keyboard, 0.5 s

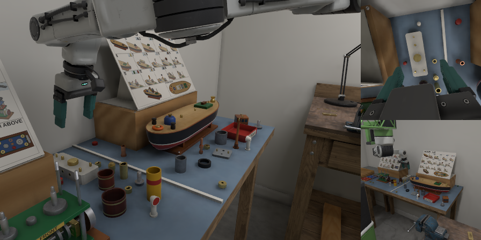R -280 210 614, -23 97 13, 48 0 88, 78. Base. Camera 376, 1 32 95, 100 -3 0

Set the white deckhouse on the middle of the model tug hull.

> a18 f81 s6 e1
